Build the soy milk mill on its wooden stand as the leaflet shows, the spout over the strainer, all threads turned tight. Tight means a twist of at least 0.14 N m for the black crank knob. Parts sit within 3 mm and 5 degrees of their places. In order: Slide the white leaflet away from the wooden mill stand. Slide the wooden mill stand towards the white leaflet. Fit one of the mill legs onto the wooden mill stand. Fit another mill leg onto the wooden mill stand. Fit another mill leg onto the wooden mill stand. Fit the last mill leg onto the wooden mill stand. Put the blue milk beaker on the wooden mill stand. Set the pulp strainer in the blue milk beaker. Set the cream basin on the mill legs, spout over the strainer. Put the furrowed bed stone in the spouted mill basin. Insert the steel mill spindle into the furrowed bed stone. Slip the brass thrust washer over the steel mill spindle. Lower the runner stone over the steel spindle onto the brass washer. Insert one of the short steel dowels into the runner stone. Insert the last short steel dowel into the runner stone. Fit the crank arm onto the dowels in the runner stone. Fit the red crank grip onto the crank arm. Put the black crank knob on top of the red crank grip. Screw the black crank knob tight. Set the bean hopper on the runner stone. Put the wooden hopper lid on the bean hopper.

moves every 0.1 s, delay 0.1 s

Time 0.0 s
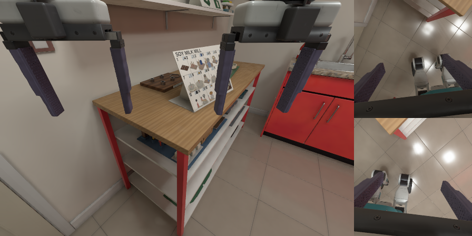C533 R540537314500600500600500508128e597484267 L459536310500600500600500508128e408483257 E496533

hold
R500498500 L500498500
R500493500e500493500 L500493500e500493500
R500486500e500486500 L500487500e500486500
R500481500e500481500 L500481500e500481500
R500476500e499479500 L500476500e501479500
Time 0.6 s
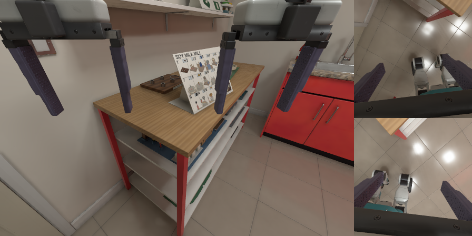C533 R540536314500600500600500508128e597485267 L459536310500600500600500508128e408484257 E496533

R500474500e499478500 L500474500e501478500
R500477500e500479500 L500477500e500479500
R500480500e500479500 L500480500e500479500
R500481500e500479500 L500481500e500479500
R500478500e500479500 L500478500e500479500
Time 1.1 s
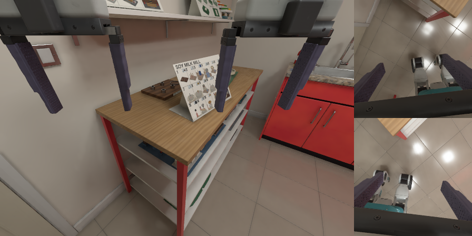C533 R540535314500600500600500508128e596485267 L459535310500600500600500508128e409484257 E496533

R500478500e500479500 L500478500e500479500
R500480500e500479500 L500480500e500479500
R500481500e500479500 L500480500e500480500
R500480500e500480500 L500480500e500480500
R500480500e500480500 L500481500e500480500
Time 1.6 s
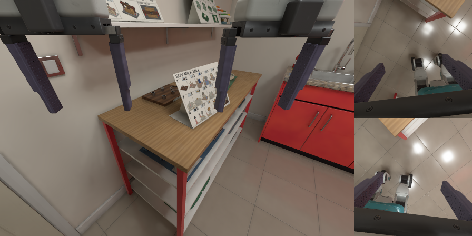C533 R540535314500600500600500508128e596485267 L459534310500600500600500507128e409483257 E496533

R500481500e500480500 L500481500e500480500
R500484500e501481500 L500483500e499481500
R500489500e502484501 L500489500e498484500
hold
hold
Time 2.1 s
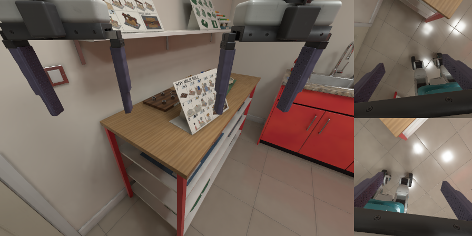C533 R540537314500600500600500508128e597484267 L459536310500600500600500508128e408483257 E496533

hold
hold
hold
B500500499
B500500494
B500500484
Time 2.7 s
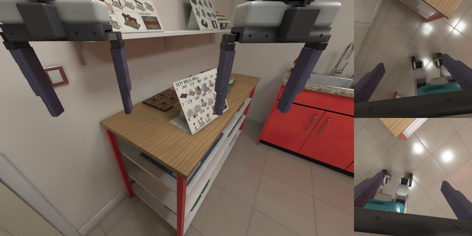C533 R540537314500600500600500508128e597484267 L459536310500600500600500508128e408483257 E496533

B500500472
B500500461
R501500500 B500500452
L501500500 B500500444
R501500499 B500500436
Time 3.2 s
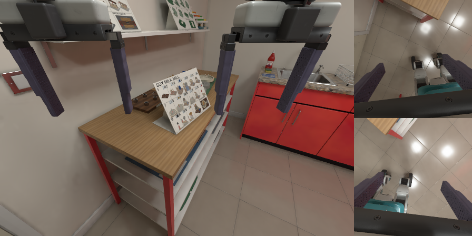C533 R540537314500600500600500508128e596484269 L459536310500600500600500508128e407483255 E496533

B500500430
L501499501 B500500426
B500500424
B500500422
B500500422
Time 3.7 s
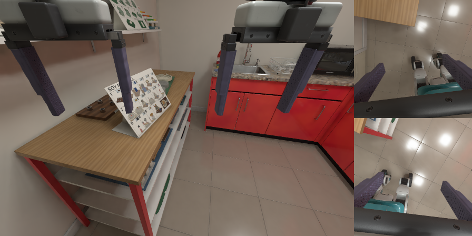C533 R540537313500600500600500508128e597484267 L459536311500600500600500508128e409483257 E496533

B500500424
B500500428
B500500433
B500500439
B500500447
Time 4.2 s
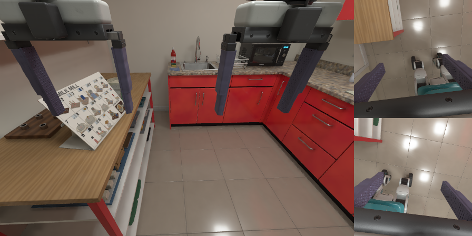C533 R540537313500600500600500508128e597484267 L459536311500600500600500508128e409483257 E496533

B500500456
L499500499 B500500466
B500500477
R499500501 B500500488
R498500501 L499500500
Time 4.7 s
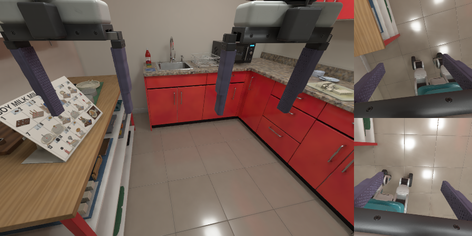C533 R540537313500600500600500508128e597484267 L459536310500600500600500508128e408483256 E496533

hold
hold
hold
hold
B501500500
B504500501
